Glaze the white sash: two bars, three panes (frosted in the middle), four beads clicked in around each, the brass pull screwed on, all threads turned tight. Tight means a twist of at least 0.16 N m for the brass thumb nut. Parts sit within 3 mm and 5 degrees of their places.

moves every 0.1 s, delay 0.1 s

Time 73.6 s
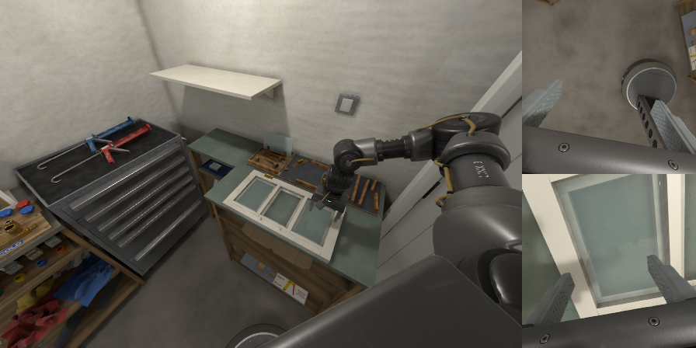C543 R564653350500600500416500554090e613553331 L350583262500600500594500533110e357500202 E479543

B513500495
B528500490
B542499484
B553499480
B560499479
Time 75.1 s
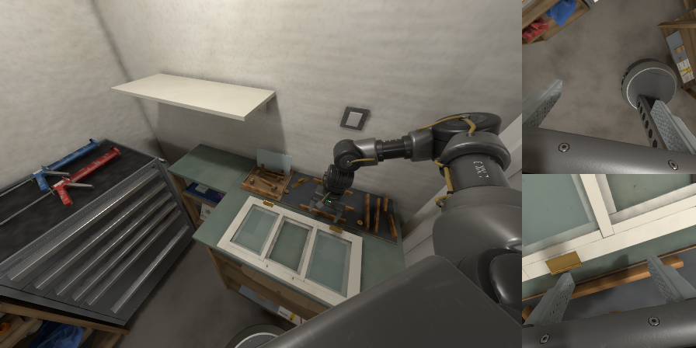C543 R564653350500600500416500554090e613553331 L350583262500600500594500533110e357500202 E479543

B500500537
L499501502 B501500518
R503500500 L503499502
hold
hold
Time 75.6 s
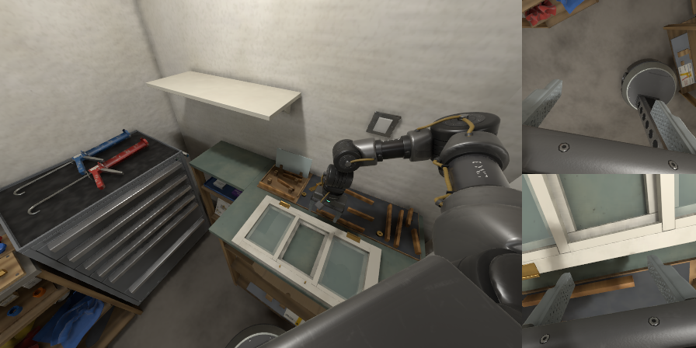C543 R564653350500600500416500554090e614553332 L351583262500600500594499533110e358500201 E479543

hold
hold
hold
hold
hold
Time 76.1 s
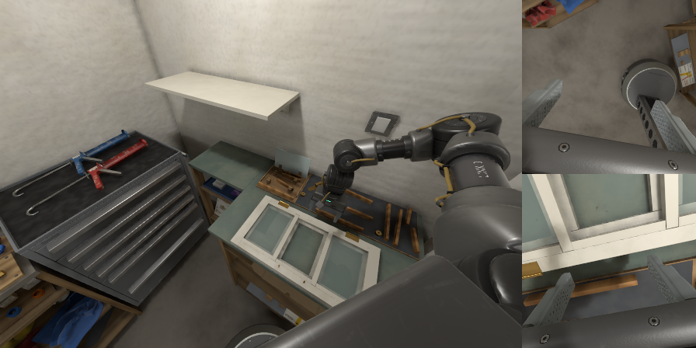C543 R564653350500600500416500554090e614553332 L351583262500600500594500533110e358500202 E479543

R496499507500508500460
R490497515500516500460
R482495526500526500460
R478494532500533500465
R476494535500538500500
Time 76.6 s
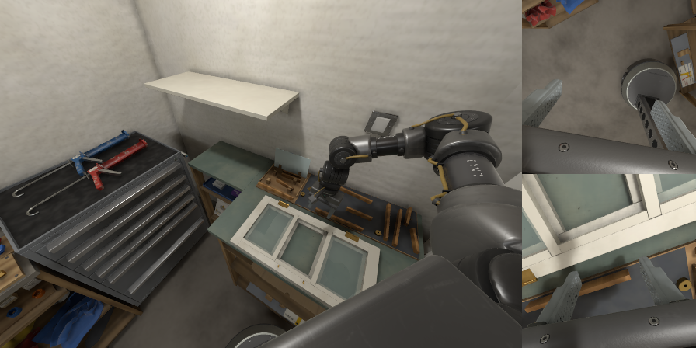C543 R560652355500600500428500570065e609553334 L350583262500600500594500533110e357500202 E479543

R477494536500538500500
R477494536500538500500e469499516
R477494536500538500500e467499515
R475493537500539500500e464500514
R475493536500539500500
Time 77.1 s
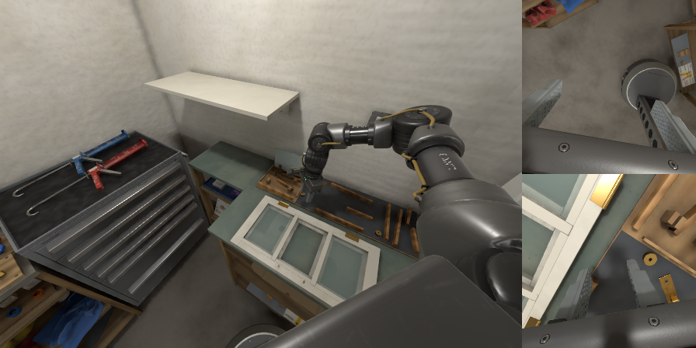C543 R548649375500600500492500600044e591554344 L350583262500600500594500533110e357500202 E479543

R476493536501538500500
R478494534501536500500
R483496527500529500500e466500507
R488497519500521500500e474496506
R493497511501511500500e486495503
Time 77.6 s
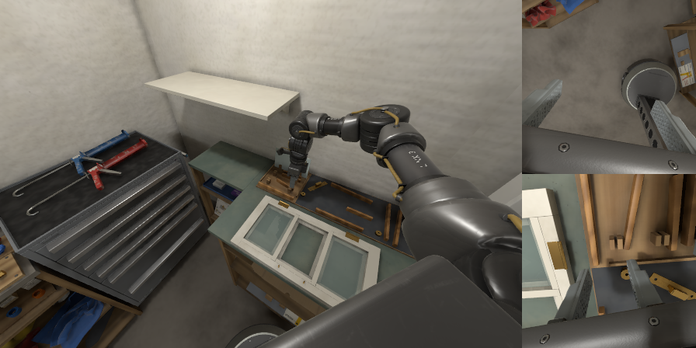C543 R539646390500600499546501589044e576555348 L351583262500600500594500533110e357500202 E479543

hold
hold
R502500500500500500500
hold
hold
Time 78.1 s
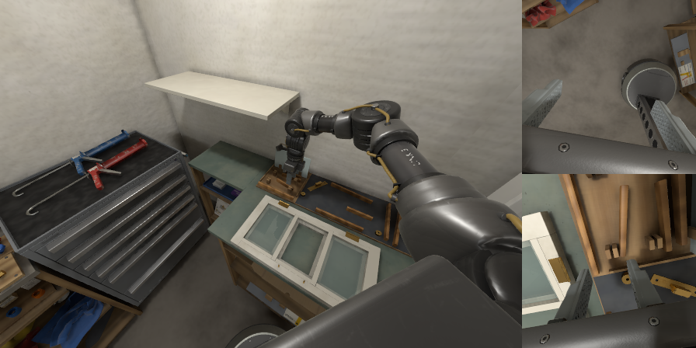C543 R537645393500600500555500584044e572554349 L350583262500600500594500533110e357500202 E479543

R499513500
R499525499
R500533498
R500532499
R500526499
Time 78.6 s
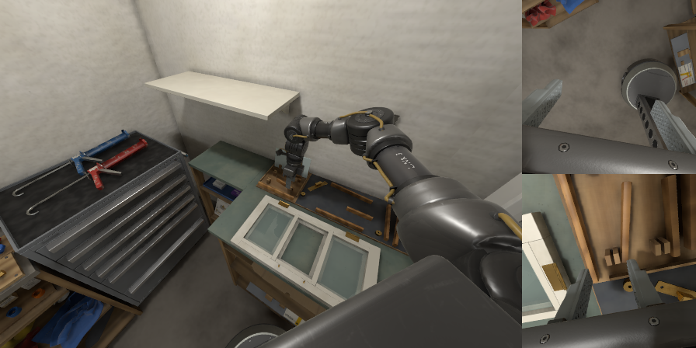C543 R537653393500600500554500584044e571559349 L351583262500600500594500533110e357500202 E479543

R499518497
R497508495
R495503492
R495500491
R495500490
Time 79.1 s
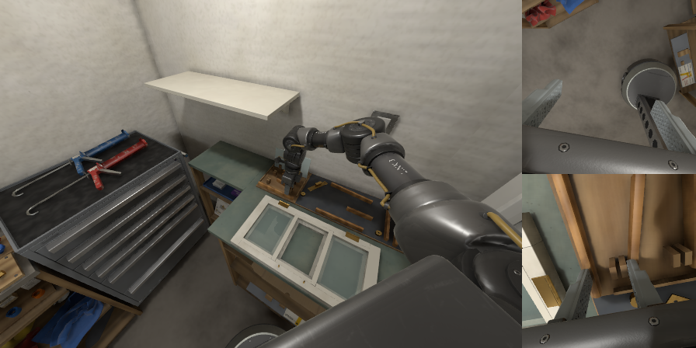C543 R536661391500600500554500584045e570564349 L351583262500600500594500533110e357500202 E479543

R494500491
R494498492
R496491495
R499483499
R501476501e503482502
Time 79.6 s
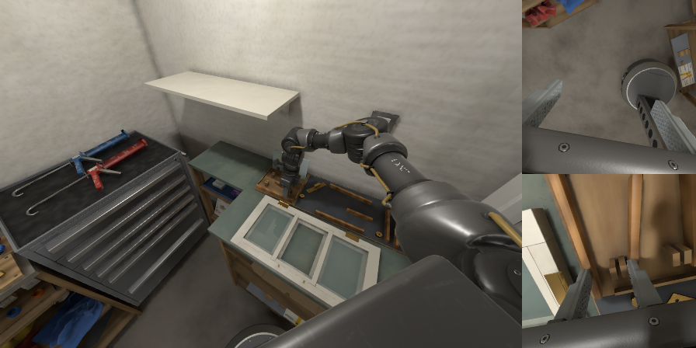C543 R533660387500600500554500584044e572562348 L351583262500600500594500533110e357500202 E479543

R501476500
R501483500
hold
hold
hold
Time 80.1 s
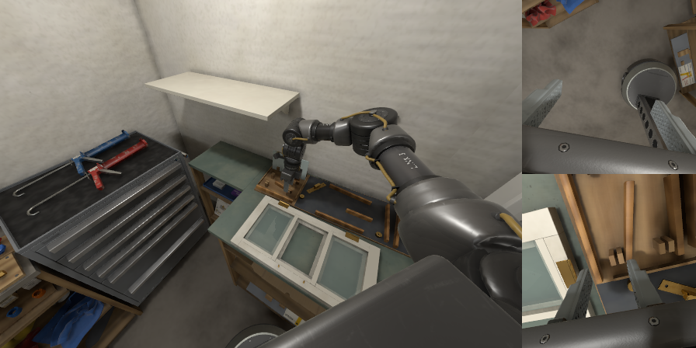C543 R534652388500600500554500584044e573558349 L351583262500600500594500533110e357500202 E479543

hold
R495495489500498500500
R490489477500497500500
R485483464500495500500
R483481458500494500500e507484499 Le500501500
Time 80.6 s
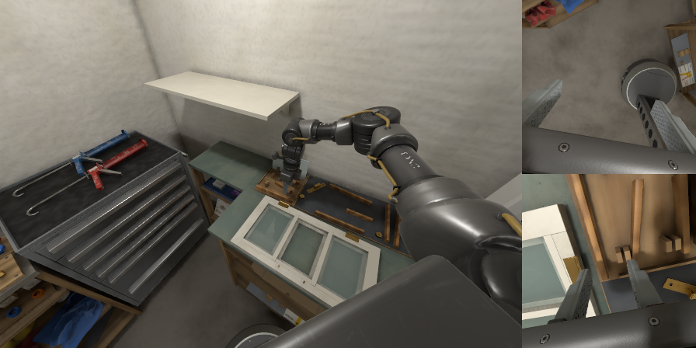C543 R532650384500600500553500585044e575556348 L351583262500600500594500533110e357500202 E479543

R484482461500494500500e502479499
R489487470500495499500
R494493484
R497497494499499500500
R500500500
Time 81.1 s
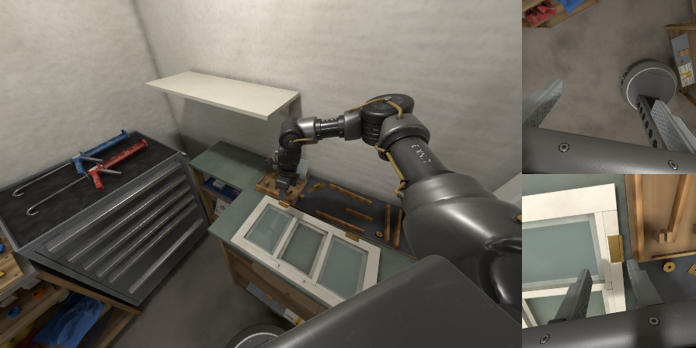C543 R525643368501600501545499589044e577549348 L351583263500600500594500533110e357500202 E479543

hold
hold
B500500505
B500500519
R499500500 B500500536
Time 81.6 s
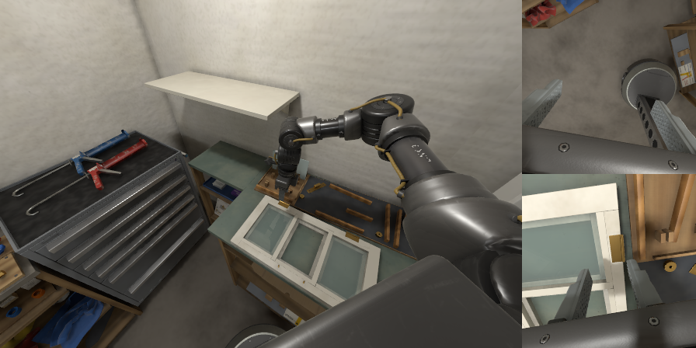C543 R525643368500600500545500589044e576549348 L350583262500600500594500533110e357500202 E479543

L499500498 B500500546
R497499499 L498501497 B500500543
B500500527
hold
R504501501 L503498503
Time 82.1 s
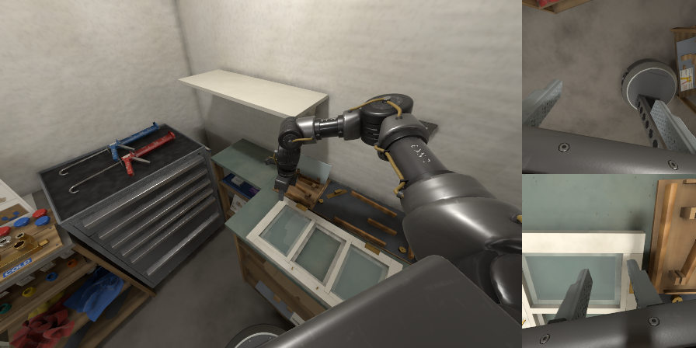C543 R525643368501600500545500589044e577549349 L351583262500600500594500533110e358501202 E479543

L504498504
hold
hold
hold
hold
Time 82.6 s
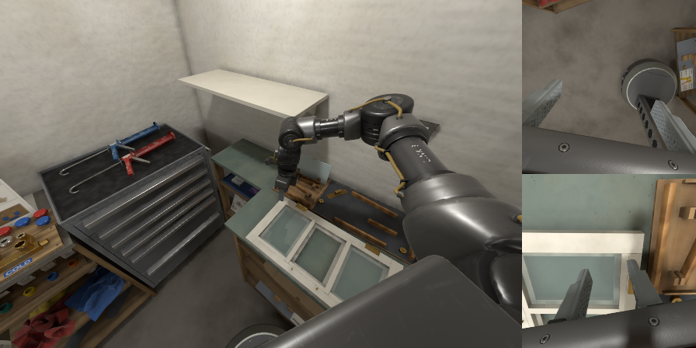C543 R525643368500600500545500589044e576549348 L350583262500600500594500533110e357500201 E479543

hold
hold
hold
hold
R507494504501501501486
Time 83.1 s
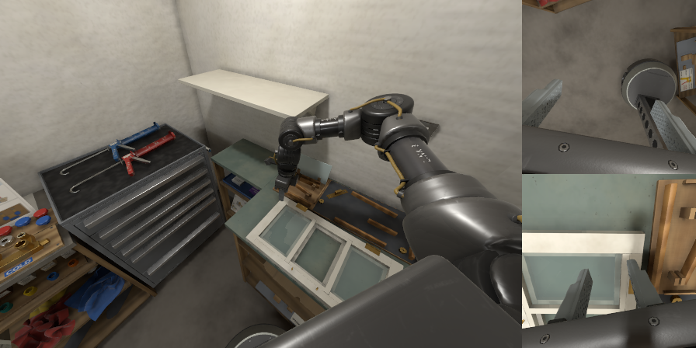C543 R525643368500600500545500589044e576549348 L350583262500600500594500533110e357500202 E479543

R517488510502503503500
R530481520504505505500
R539478526505506507500
R545477532505506507500
R546478535504506506500
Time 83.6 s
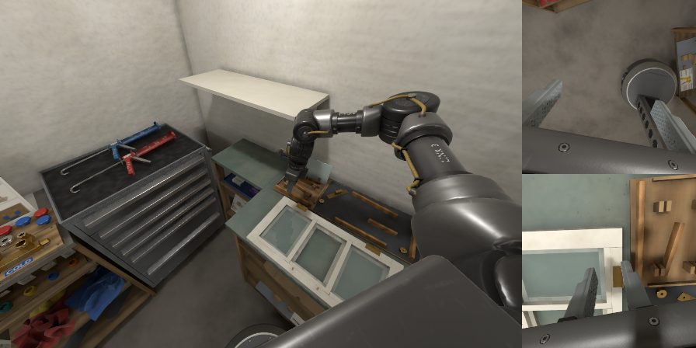C543 R535636375495600505550499586030e589547344 L351583262500600500594500533110e357500202 E479543

R545480538504505505500e530492486
R543482540504505504500e523491488
R544484542504504504500
R545486543504504503500
R545487542503504503500
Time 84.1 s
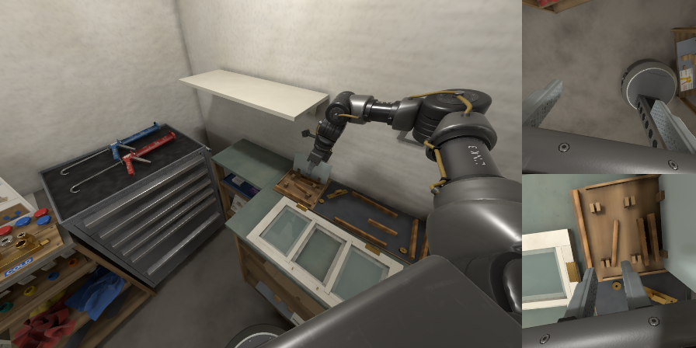C543 R560626395486598513558498581030e604543337 L351583262500600500594500533110e357500202 E479543

R542488540503504503500
R534490532503503502500
R523493523
R511496512
hold
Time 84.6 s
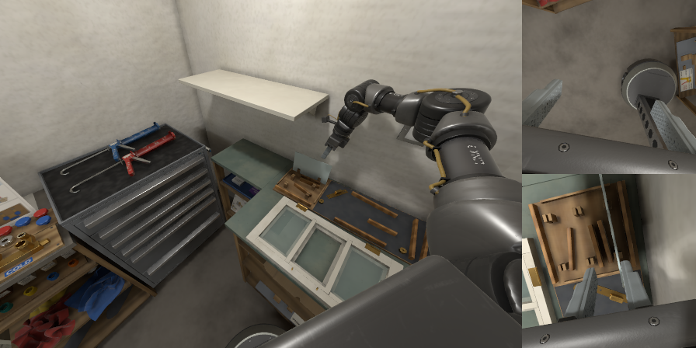C543 R576621410483597518562497578030e602543338 L350583262500600500594500533110e357500202 E479543

R501500501
R500500500
hold
R496504503
R489510508
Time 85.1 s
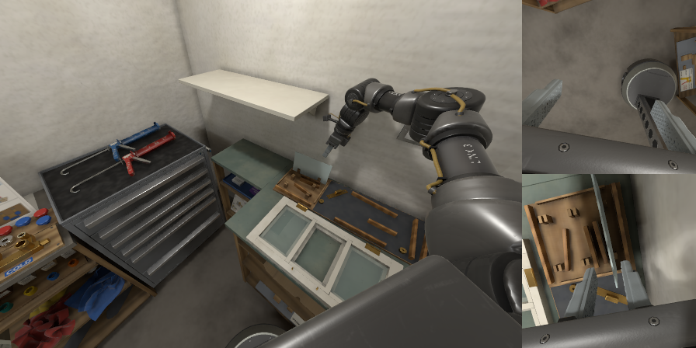C543 R578621411483597518562496578030e601543339 L350583262500600500594500533110e357500202 E479543

R480518515
R474525521
R476529520
R484529513
R494526506501501501500
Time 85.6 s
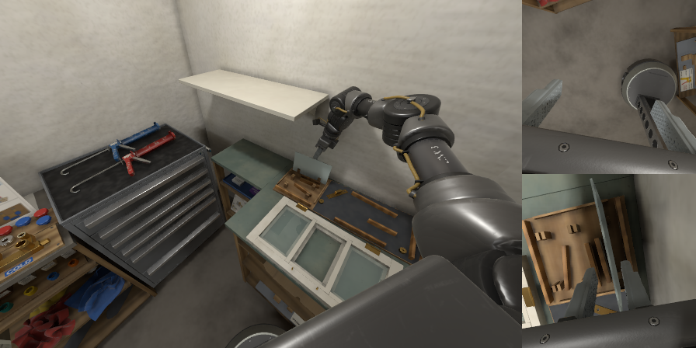C543 R569630418483597518562497578030e587550345 L351583262500600500594500533110e357500202 E479543

R501522501
R502516500
hold
hold
hold
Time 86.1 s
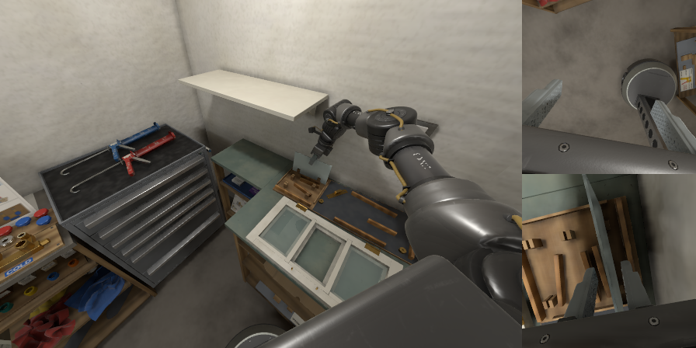C543 R567640420482597518563497578030e583556346 L350583262500600500594500533110e357500202 E479543

hold
hold
hold
R501500500
R501500500
